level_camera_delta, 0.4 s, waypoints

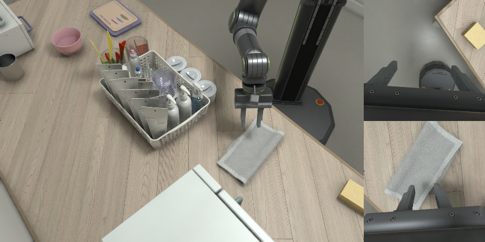R 199 866 580, 4 94 -34, -100 6 5, 38. L 721 721 387, 0 100 0, -100 0 9, 110. Camera 953, -3 82 56, 100 3 0

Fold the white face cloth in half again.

R534509518497445510500 L500500500500500500500
